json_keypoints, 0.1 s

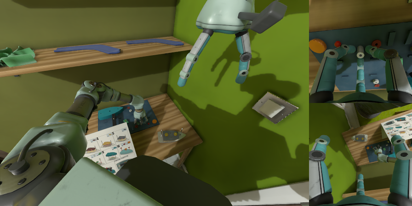R 383 24 619, 0 0 -100, 0 100 0, 142, tips 0 -82 147, 71 41 147, -71 41 147. L 506 349 40, -1 0 -100, -95 33 1, 28, tips 0 22 147, 19 -11 146, -19 -11 147. Base. Camera 101 37 748, 65 30 -70, 42 -91 0
{"right": {"points": [383.6, 24.5, 738.9, 383.2, -56.6, 618.9, 383.5, 105.5, 618.8], "thumb": [0.0, -81.8, 146.7], "index": [70.7, 40.8, 146.7], "middle": [-70.7, 40.8, 146.7]}, "left": {"points": [507.0, 348.9, 160.3, 483.2, 356.8, 40.5, 528.5, 341.2, 40.1], "thumb": [0.0, 22.0, 146.6], "index": [18.9, -11.1, 146.3], "middle": [-18.9, -10.9, 146.7]}, "base": [0.0, 0.0, 0.000]}

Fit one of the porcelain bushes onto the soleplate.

{"right": {"points": [383.3, 24.3, 738.9, 383.0, -56.7, 618.9, 383.3, 105.4, 618.9]}, "left": {"points": [506.9, 348.9, 160.2, 484.2, 356.5, 40.3, 527.9, 341.5, 40.0], "thumb": [0.0, 20.1, 146.6], "index": [17.6, -10.1, 146.3], "middle": [-16.9, -9.9, 146.7]}}
